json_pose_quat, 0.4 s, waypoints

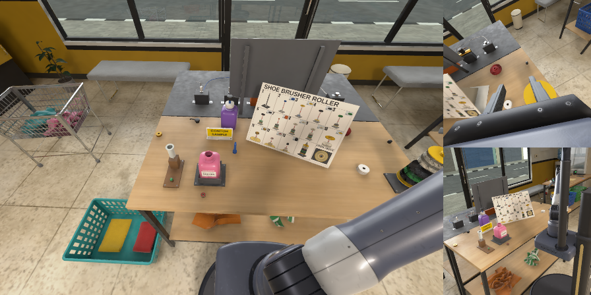R 478 -598 303, 73 -19 -66, -25 -97 -1, 52. Base. Head 2 50. Camera 18 154 733, 65 3 -76, 4 -100 0
{"arm": {"position": [0.478, -0.598, 0.303], "rotation": [0.050, 0.903, -0.117, 0.410], "gripper": 0.052}, "base": [0.000, 0.000, 0.000], "head": [0.041, 0.865]}

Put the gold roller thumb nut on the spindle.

{"arm": {"position": [0.529, -0.463, 0.327], "rotation": [0.019, 0.904, -0.056, 0.424]}}
